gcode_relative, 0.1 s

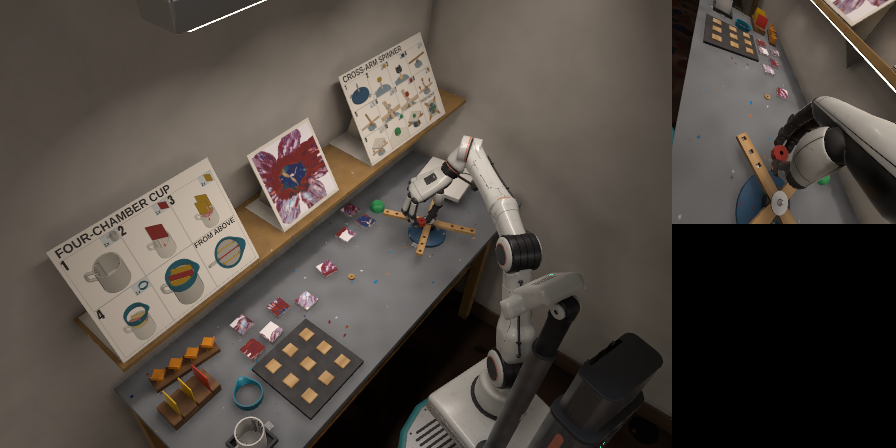R 599 -98 943, 0 1 -100, 36 93 1, 23, tips 22 44 176, 34 88 178, 9 87 178, -15 61 79, -31 59 72. Base. Camera -329 872 2202, 60 -40 -70, -55 -84 0

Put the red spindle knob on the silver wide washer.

G91 G1 X10.1 Y-21.8 Z-7.6 A-0.1 B0.1 C1.4 S7.9
